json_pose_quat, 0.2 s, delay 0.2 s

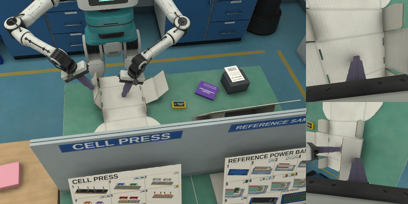R 486 -148 114, 0 42 -91, 1 -91 -42, 0. L 486 18 15, 1 -34 -94, 0 -94 34, 0. Base. Camera 1465 -46 1272, -58 14 -81, 19 98 3
{"right": {"position": [0.486, -0.148, 0.114], "rotation": [0.217, -0.976, -0.003, -0.002], "gripper": 0.000}, "left": {"position": [0.486, 0.018, 0.015], "rotation": [0.175, 0.985, 0.002, 0.004], "gripper": 0.000}, "base": [0.000, 0.000, 0.000]}

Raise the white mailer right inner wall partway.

{"right": {"position": [0.487, -0.213, 0.116], "rotation": [0.124, -0.992, -0.003, 0.002]}, "left": {"position": [0.484, 0.017, 0.003], "rotation": [0.174, 0.985, 0.002, 0.001]}}
